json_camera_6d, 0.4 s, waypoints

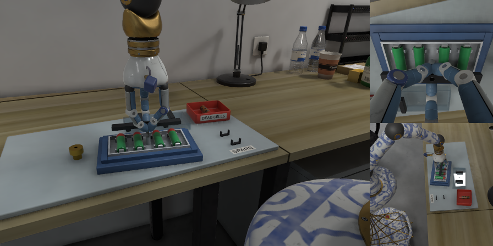R -79 3 573, -1 91 42, -96 -13 25, 10, tips 0 -6 147, 5 4 147, -22 13 146. Base. Camera 326, 1 -91 -41
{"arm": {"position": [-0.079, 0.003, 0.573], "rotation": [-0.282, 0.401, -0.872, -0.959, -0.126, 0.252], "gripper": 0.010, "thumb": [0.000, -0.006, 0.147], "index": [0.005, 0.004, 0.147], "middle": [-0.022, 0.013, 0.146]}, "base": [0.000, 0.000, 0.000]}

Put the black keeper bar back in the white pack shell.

{"arm": {"position": [-0.080, 0.012, 0.577], "rotation": [-0.282, 0.401, -0.872, -0.959, -0.125, 0.252], "gripper": 0.000, "thumb": [0.000, 0.003, 0.143], "index": [-0.006, -0.004, 0.140], "middle": [-0.013, 0.008, 0.143]}, "base": [0.000, 0.000, 0.000]}
